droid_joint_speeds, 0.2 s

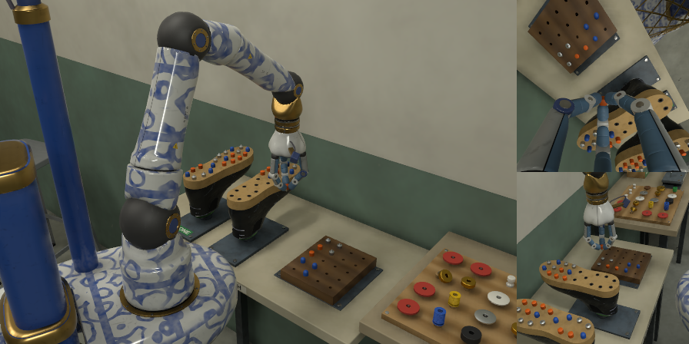R joints -38 20 -16 108 6 53 -114, 446 177 204, 0 -1 -100, -68 73 0, 8, tips 0 -11 146, 10 6 146, -11 6 146. Torso joints 537. Base. Camera -112 -859 862, 37 80 -47, 90 -43 -2

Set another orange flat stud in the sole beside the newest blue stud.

[-0.31, 0.15, 0.16, -0.37, -0.04, 0.21, 0.52, 1.00, 0.000, 0.000, 0.000, 0.000, 0.000, 0.000, 0.000, 0.000, 0.000, 0.000, 0.000, 0.000, 0.00]
